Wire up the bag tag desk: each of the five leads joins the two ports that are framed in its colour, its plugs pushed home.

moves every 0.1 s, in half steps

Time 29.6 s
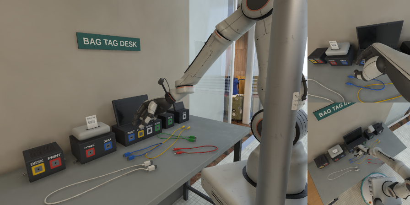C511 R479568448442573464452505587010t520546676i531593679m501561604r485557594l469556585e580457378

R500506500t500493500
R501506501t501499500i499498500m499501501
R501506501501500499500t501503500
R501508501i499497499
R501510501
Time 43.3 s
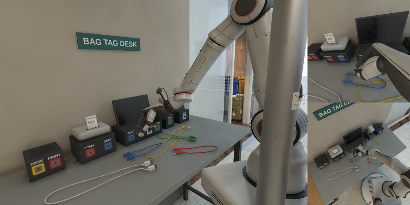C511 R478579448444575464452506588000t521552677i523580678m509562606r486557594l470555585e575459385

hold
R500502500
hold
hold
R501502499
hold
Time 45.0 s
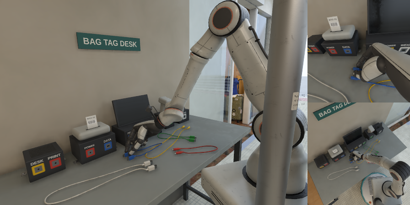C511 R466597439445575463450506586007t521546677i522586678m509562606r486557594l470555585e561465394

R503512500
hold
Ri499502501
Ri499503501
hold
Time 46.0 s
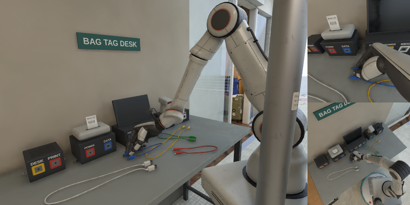C511 R467598440444575464450505587000t522550677i523582678m509562606r486557594l470555585e561466395

Rt500504500i501495500
Rt500504500
Rt500502500i500499500
Rt501517494i502484494m500500497r500500498l500501498
Rt503534485i506467484m500499495r500500496l501500496
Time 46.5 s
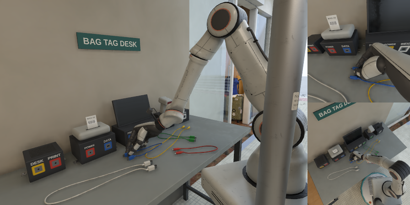C511 R467598440444575464450505587000t522555676i523579678m509562604r486557593l470556584e561466395

Rt505546476i509455474r500500496l501500496
Rm500500495r500500496l501501496
Ri509455475m500500495r500500496l501501496
Rt505544478r500500496
Rm500500496r500501496l500501497
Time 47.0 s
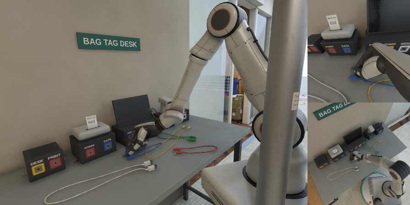C511 R467598439445575464450505587000t522556676i523579678m509561597r486557587l471556578e561466395

Rm500500496r500501496l500501497
hold
Rm500500496r499501496l500501497
hold
Rt506543478m500501497r499502498l500501498
hold
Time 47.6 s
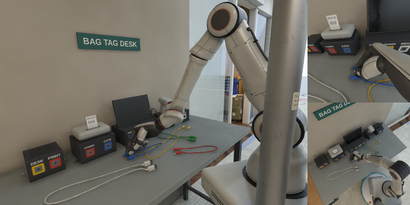C511 R467598439445575464450505587000t522556676i523579678m509563591r486559581l469559573e561466395

Rm500502498r500502499l500501499
hold
Rr500502499
hold
R500498497
R500492497
R501476499503502503500t505541480i508457477m500500499
R506460500504508504500t504534484i507463481m500501498r499501498l500501499
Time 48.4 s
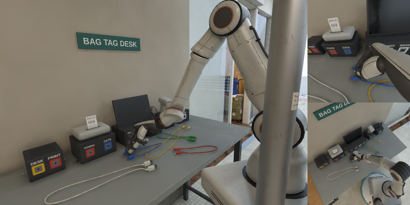C511 R467596439444575465451504587000t522556676i523579678m509564589r486561580l469560572e562465393

R511460502500522500500t503528488i505469486m500501496r499501497l500501498
R516470507496536496500t502521492i504476490m500501497r499501497
R520480505486544492500t503529488i505469486m500499500r500501499l501500500
R526488508471550490500t504533486i506465483m500499502r500500501l501499501
R527492512462556491500t505538482i507461479
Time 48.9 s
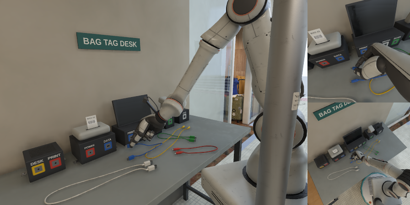C511 R472588442437574478488519597000t522555676i524579678m509564587r486562578l468560571e570459382

R527494515457556493500t506542479i508457476
R527494512453556494500t506544478i509455475m500500501
R529492513454556493500l501500501
R530492517456552494500
R527494518453546497500
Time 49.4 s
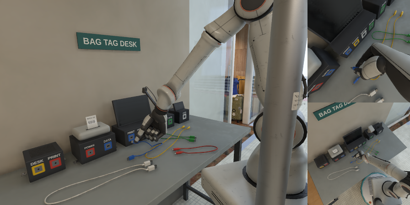C511 R479586446429568482535557574000t522556676i523579678m509564588r485561579l469560572e574458378

R525498515449540504500
R522500512449534513500
R520502511448534520500
R519502509448534526500
R519504506449536531500
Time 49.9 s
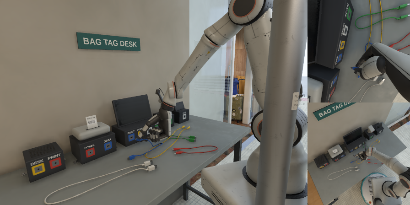C511 R483585449413545482540588525000t522556676i523579678m509564588r485561579l469560572e574459385

R519506506450538536500
R514510508454538534500
R506518514460536531500
R498522517470530524500
R496520516482516513500
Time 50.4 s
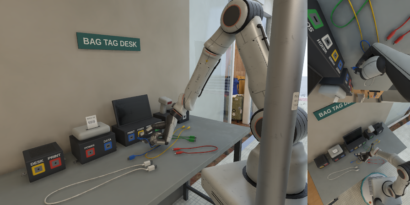C511 R484587453401517501516597482000t522556676i523579678m509564588r485561579l469560572e572462396

R496514510493504504500
R497510506t506540480i508458477
Rt505534485i507464482m500501499r500501499l500500499
Rt504527489i505470487m500501497r500502497l500501498
Rt503520493i503477491r500501498
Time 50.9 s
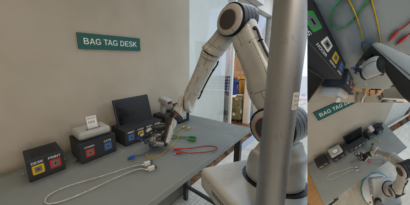C511 R483589454401516501515597481000t522555676i524579678m509565587r486563577l468561570e571464399

Rt503519493i503478491m500499500l501500500
Rm500499502r500499501l501499501
hold
R492506509503500500500
R479516522506502500500
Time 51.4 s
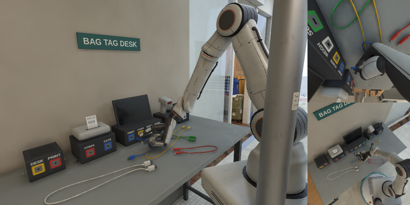C511 R482589455401516501515597481000t522555676i523579678m509564588r486561578l468560571e570464399

R470518529506502500500t502521492m500500501r499500501l501500501
R470510532506502500500t502526490i505474489
R478504526t503531487i506469486
R485502519t504535485i506465483
R491500513500500500500t504534485
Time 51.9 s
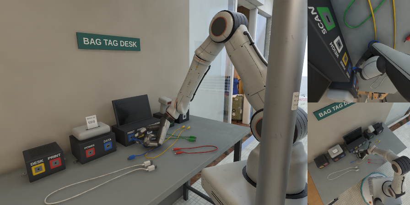C511 R475592462401516502515598485000t521555676i524578678m509564589r485561579l468560572e566468405

R495500509t503527490i504473488m500501498r500501498l500500499
R496500504t503521493i503478492m500500499
R496498504i503478491r500500499
R496498504m500500501l501500501
Rt504527490i505472488m500500501r500500501
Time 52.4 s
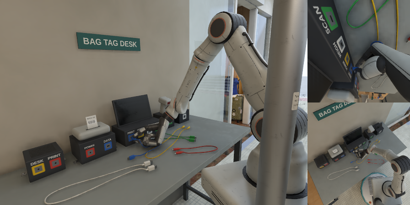C511 R474592464401516502516598485000t520555676i524579678m509564588r485561578l468560571e565469405

Rt504531487i505468485
Rt505536484i506463482
Rt506541480i507458478
R496498502497502497500t507546477i509454474
R494496503491504492500
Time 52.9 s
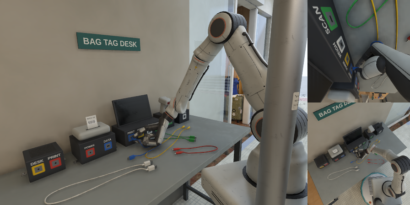C511 R474592464402518503517597483000t519556676i523579678m509564588r486562579l468560572e565469405

R493496504491504492500t508545477
R493498504496502496500
R494498503
hold
hold
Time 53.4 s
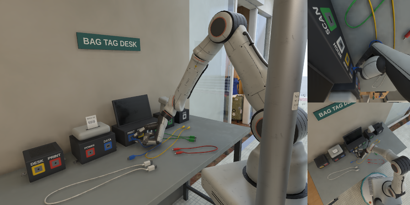C511 R474592464402521504520596479000t519557675i523579678m509564588r486562579l468560572e565468405

R493498504496502496500
R492496506490504490500
R490496507491504492500
hold
hold
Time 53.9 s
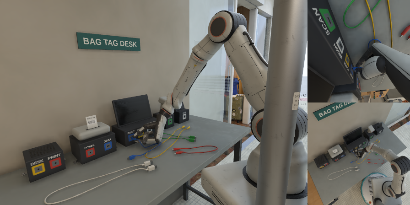C511 R474591464403526504524593474000t518558675i523580678m509564588r486562579l468560572e565468404

R493500504501500501500
R501502496512496511500
R509506487522492521500
R512506487516494515500t508541480i509454476
R508502494507498507500t508542479i509454475
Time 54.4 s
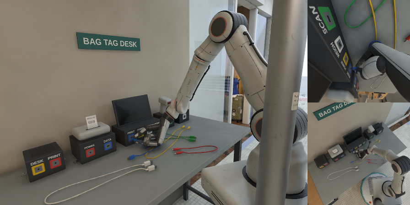C511 R475592462401516502515598485000t519558675i523580678m509564588r486562579l468560572e566468405

Rt509544477i510452473
Rt507539481i508457478r500500499
Rt506532486i506463483m500501498r500501497l500501498
R501500499t505525490i505470487m500501497
Rt504520493i503475491m500500498r500501499
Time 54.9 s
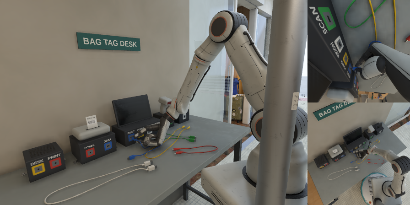C511 R475592462401516502515598485000t519557676i525580679m509565586r486562577l468561570e566468405

R503500497m500499501r500500501l501499501
hold
Rt505523492m500500502
hold
hold
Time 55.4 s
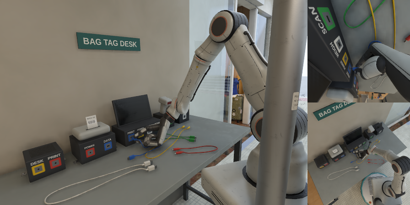C511 R476592462401516502515598485000t519555676i523579679m509565588r486562578l468560571e566468404

hold
R499502499476502502500
R499504499458502504500
R497504503469500504500t505526490i505473489r500499501l501500501
R496502504t506531488i506469486m500499501
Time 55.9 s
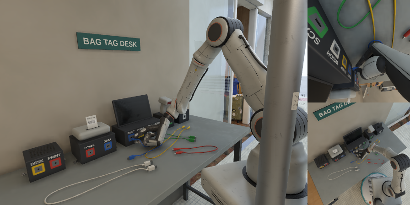C511 R475592462401514501513593465000t519555676i523578679m509565588r486561579l468560572e565471410

R495502506t506536485i507464483
R495500506t506535485
R497500503500500500500t505528490i505472488m500501498r499501498l500500499
Rt505526491i504473489m500501499r499501499
Rt506530488i506469486l501500500
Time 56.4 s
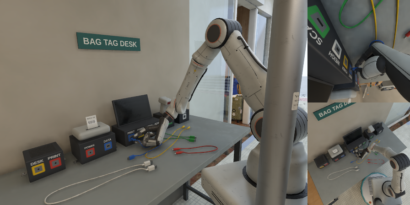C511 R474592463401514500513593465000t516557676i531576679m509565588r485562578l468560571e564472411

Rt506535485i503464483
Rt510526490i498473488l501500500
Rt514520494i502478491
hold
Rt515521493l501500501
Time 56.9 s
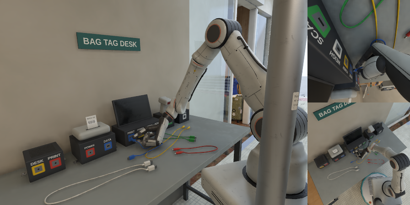C511 R474592463401514500513593465000t508558675i523576678m510565588r485562579l468560571e564472411

R501498501496502496500
R501498501488506489500
R500496503481508485500
R497496503480508484500t515527490i505474488m500499501r500499500
R497496503484506485500t515524492i504476490
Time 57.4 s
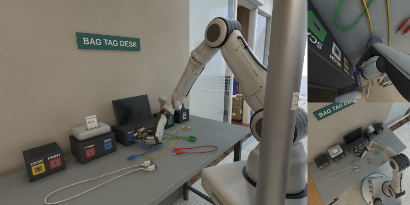C511 R474592464403525504520585452000t508558675i523575678m510564588r485561579l469560572e564472410

Rt515529489i505472487
hold
Rt515522493i504479491m500501499r500501499
hold
hold
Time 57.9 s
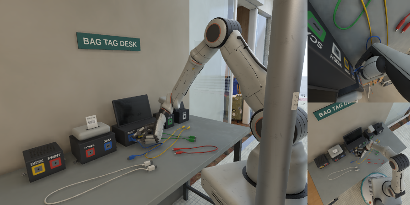C511 R473592464404527504522584450000t508558675i525575678m510565588r486562579l469560572e563472410

R499500501493502493500m500500501
R495498506483506486500
R490496507480508484500t515524492i502478490
R489496509482508484500t516528489i503473487
R490498507488504489500t518531487i506468484
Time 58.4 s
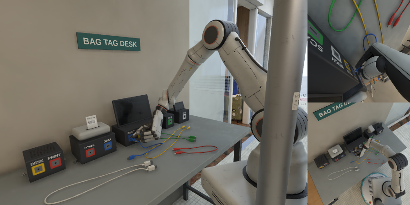C511 R473592465408539504528573438000t505562673i525572677m510565589r486562579l469560572e561473411

R490500507496502496500t520535485i507463481
Rt519530486i505470483r500499500
R501500499t514523489i504482489m500499501r500499501l501499501
Rt514519492i503486492
R501500499t513516494i502489494m500499502r500500501l501499501
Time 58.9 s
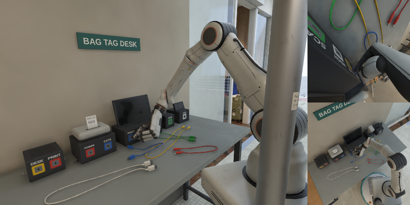C511 R472592466408540504529572437000t511573669i527556670m510564589r486561580l469559573e561474412

Rt513517493i502488493r500500501l501500501
R496502499496502496500t514519492i503486492m500499502
R494502500493504493500t514519491i503485491r500499501
Rt513516493i503489494m500500499r500501498l500501498
R501500499501498501500t511509497i502496499m500501496r500501497l500501497
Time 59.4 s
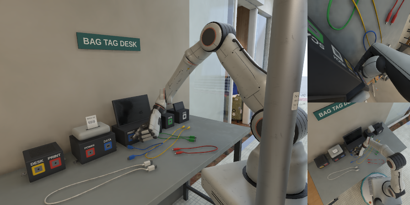C511 R471592466410543504530569434000t511573669i527556670m510564590r486561580l469559572e560475412

R501502499503498503500t510502500i502502502r500501497
Rt508495502i500508504m500501496r499501497l500501497
Rt503487505i496515507m500501496r499501497l499501498
Rt504487505i498514506m500499502r500500501l500500501
R500496500t505488504i500513505m500498505r500499502
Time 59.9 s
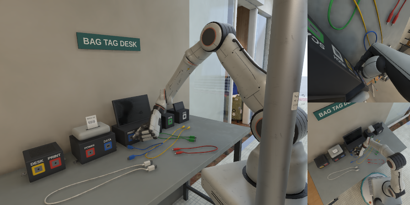C511 R471593466409542504529570435000t512569671i527563675m510565586r486562578l468560570e560475412

R501492499t505487504i501513505m500497509r500499505l502497506
R505480494t505485504i501517505m499498512r500497509l502496511
R518462481t505486504i501519506m499499515r500496513l501497511
R523438475i500511503m499499511l501498508
R512412487t501497501i499503500m500500506r500499507
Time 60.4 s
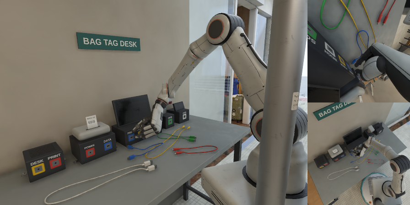C511 R474582462409542505529571435000t516553675i528581681m508562605r486557592l469556583e564470406

R496406504t502499501i498499499r500500503l501500502
R485434519i498500499l501500501
R481474520t502500500i498500499
R488492513t502500500i498500499
hold
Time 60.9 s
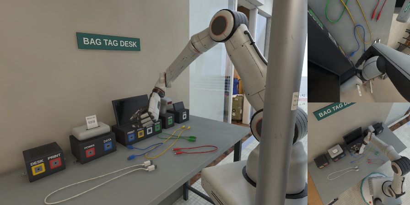C511 R471570466409542504530570435000t519553676i525580679m509562605r486557594l470555585e565468403

Ri498500500
Rt501500501
R501500499501500501500
R504502496507502507500
R505506489516506515500t501500500i499500499
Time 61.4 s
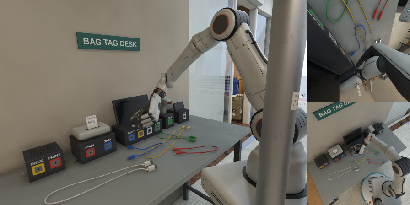C511 R471570465408540505528572437000t520552677i524580679m509562605r486557594l470555585e566467402

R509508478530508523500
R513510474543508524500
R515510473554508518500
R513510474558504508500
R515508473562498495500
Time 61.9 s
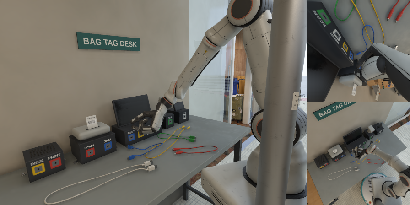C511 R474572460404517523511597477000t521552676i523580678m509562605r486557594l470555585e574459387

R515506475565494487500
R513504477563490477500
R512504478557488468500
R508500486542492473500
R504502490526496484500
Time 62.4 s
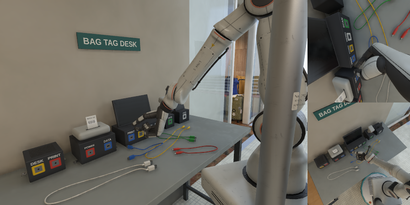C511 R477572456406525523530592524000t521552676i523580678m509562605r486557594l470555585e579456375

R504504490518498487500
R503500491517498488500
R503502491517498488500
R505506491517496488500
R507502487529494481500
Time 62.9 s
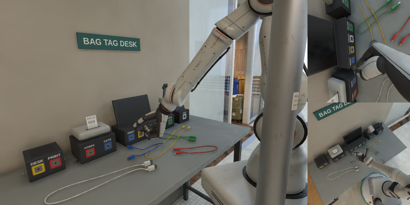C511 R478573453409532525540583539000t521552676i523580678m509562605r486557594l470555585e580456372

R506500481544490470500
R505500477550486462500
R506500479545488455500
R504498479541492448500
R502500477536494444500
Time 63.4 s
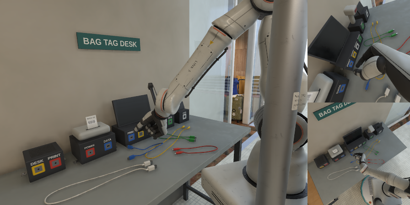C511 R481574448425557534559534573000t521552676i523580678m509562605r486557594l470555585e578456370

R498510479525498444500
R494520486515502449500
R491524492507504463500
R493522499502502483500
R496514502
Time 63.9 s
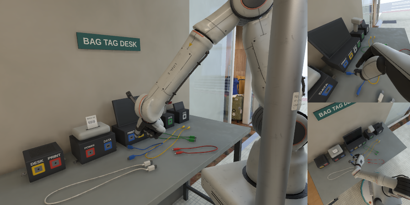C511 R481579446448575541566505575000t521552676i523580678m509562605r486557594l470555585e565459372

R500506503
hold
hold
hold
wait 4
R489512512t500496500i499505500
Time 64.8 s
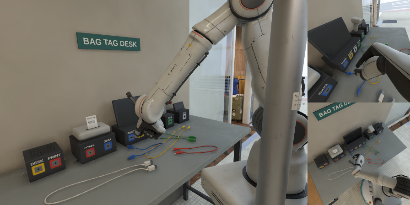C511 R480579446447575541566506575000t521552676i523580678m509562605r486557594l470555585e564459372

R475528523t500492500i499509500
R460548537500496497500
R452558543501490499500
R463558537500490500500
R481550520500492500500
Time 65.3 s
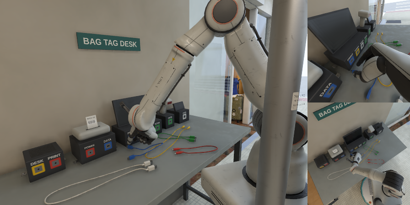C511 R471591455446575538562505578009t521545676i522588678m509562606r486557594l470555585e549466379

R492538509
R499532501
R503520500
R503512500
hold
